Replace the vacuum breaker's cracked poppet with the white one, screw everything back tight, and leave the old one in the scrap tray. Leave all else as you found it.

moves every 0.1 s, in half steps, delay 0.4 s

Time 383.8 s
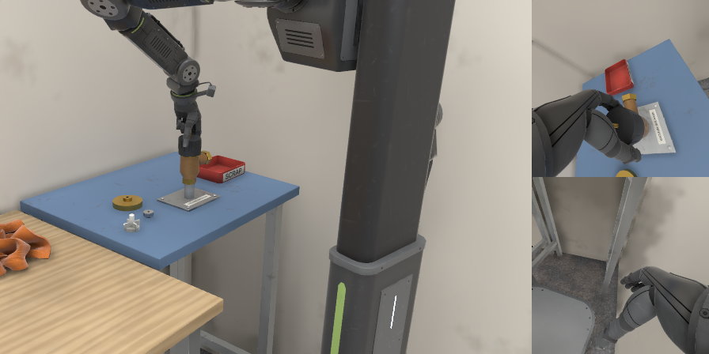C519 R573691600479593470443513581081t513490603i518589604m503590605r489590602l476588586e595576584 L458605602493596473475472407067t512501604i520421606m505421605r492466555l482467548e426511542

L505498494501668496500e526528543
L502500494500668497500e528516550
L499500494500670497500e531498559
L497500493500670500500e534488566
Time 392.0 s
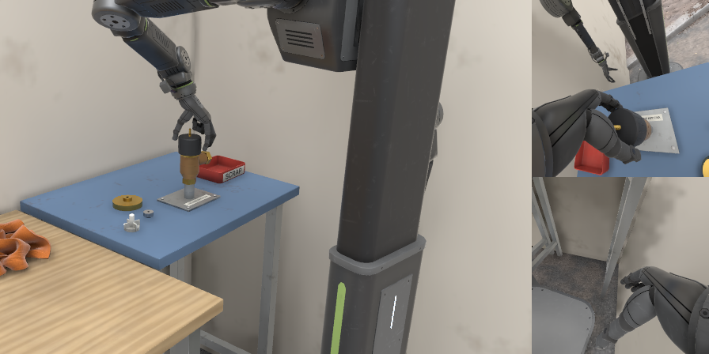C519 R573691600479593470443513581081t513490603i518589604m503590605r489590602l476588586e595576584 L459604603474597501404474505067t512500605i520421606m505421605r492466555l482468550e429518546

L500500497t500496500i500504500m500505500
L498500496500498500500
L498500496500492500500t500496500i500504500m500505500
L500500497500484500500t500496500i500504500m500505500
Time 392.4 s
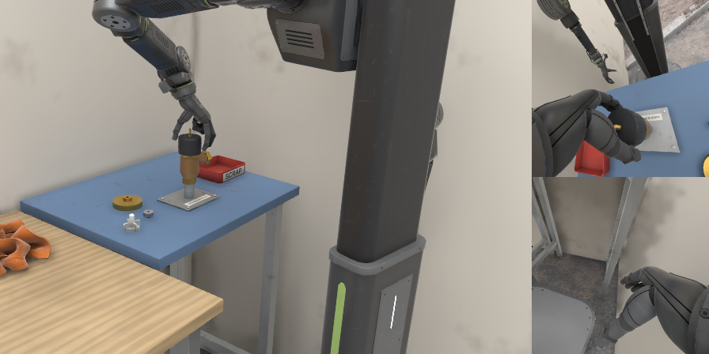C519 R573691600479593470443513581081t513490603i518589604m503590605r489590602l476588586e595576584 L459604603474597502404474506067t512500605i520421606m505421605r492466555l482468550e429518546

L500500500500462500500t500501500i500504500m500505500e494492491
L499500502500436500500i500504500m501500500
L496500502502400501500t501500500i500499500m500501500
L495500504502372501500t501491500i500501500m500503499e485470477
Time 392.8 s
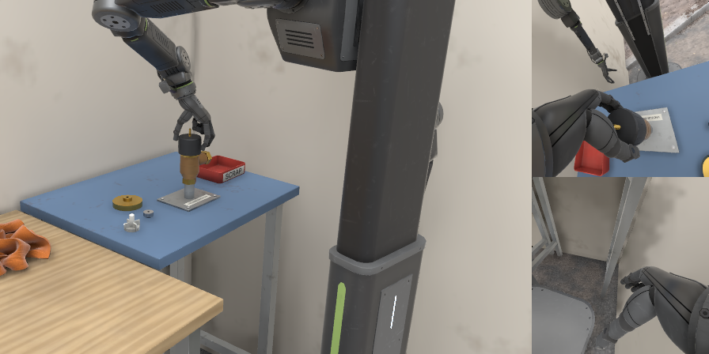C519 R573691600479593470443513581081t513490603i518589604m503590605r489590602l476588586e595576584 L458604603474597501404474504059t512497605i520425606m505426605r492466555l482468550e429518546

L496500502503352500500t501485500i499505500m499507499r500500498l500500498e483476468
L496500502501344498500t501482499i499509500m499510499l501500498
L494500501502340497500t501485499m499511499r500500498
L494500501502338497500i499510500m500511499r500500498l501499498
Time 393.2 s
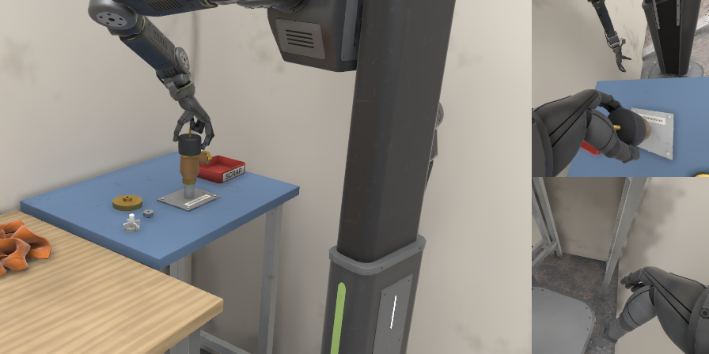C519 R573691600479593470443513581081t513490603i518589604m503590605r489590602l476588586e595576584 L459604603474596491409473470059t512498604i520427606m506426605r492466555l482468550e428517544

L493500500503336500500r500500498
L491500499503336502500r500500498l500500498
L490500497503336502500e514562491
L491500496500336503500r500500498l500500498e519552511
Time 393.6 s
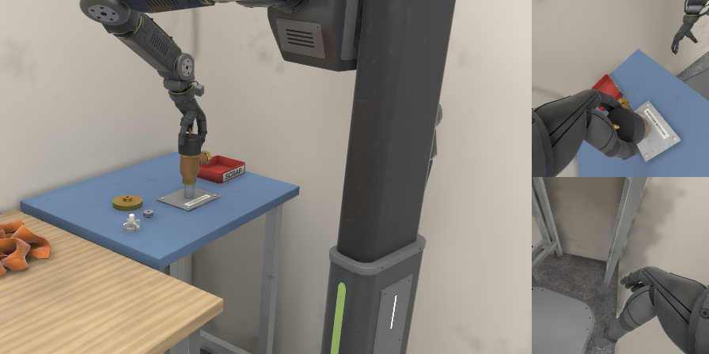C519 R573691600479593470443513581081t513490603i518589604m503590605r489590602l476588586e595576584 L459604603489596475459473413054t512493605i520427605m505426605r492466553l483468548e425514539

L492500494500336503500e520522541
L495500494499336502500e520486571
L496500492499336502500r500499498l500499499e524454596
L497500490499336502500e529432607
